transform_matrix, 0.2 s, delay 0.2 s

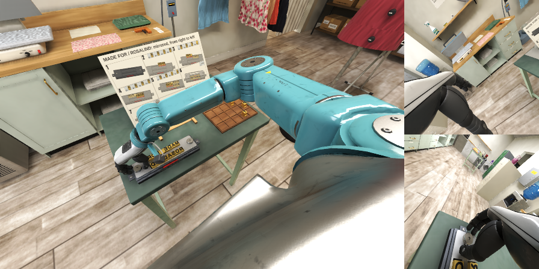R 437 -14 40, 0 -1 -100, 44 90 -1, 35, tips 15 21 124, 24 72 125, 6 71 125. L 504 353 420, 0 0 -100, -100 0 0, 96, tips 15 12 123, 21 -106 124, 4 -106 125. Base. Head -38 52. Camera 119 -46 520, 49 -38 -79, -61 -79 0
right matrix: -0.899 0.438 -0.001 0.437 0.438 0.899 -0.013 -0.014 -0.005 -0.012 -1.000 0.040; gripper: 0.035; thumb: 0.015 0.021 0.124; index: 0.024 0.072 0.125; middle: 0.006 0.071 0.125
left matrix: 0.000 -1.000 0.000 0.504 -1.000 0.000 0.000 0.353 0.000 0.000 -1.000 0.420; gripper: 0.096; thumb: 0.015 0.012 0.123; index: 0.021 -0.106 0.124; middle: 0.004 -0.106 0.125
base: 0.000 0.000 0.000
head: -0.660 0.906

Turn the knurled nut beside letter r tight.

right matrix: -0.987 -0.162 0.006 0.440 -0.162 0.987 -0.003 -0.014 -0.006 -0.004 -1.000 0.040; gripper: 0.036; thumb: 0.016 0.022 0.124; middle: 0.006 0.072 0.125
head: -0.658 0.905
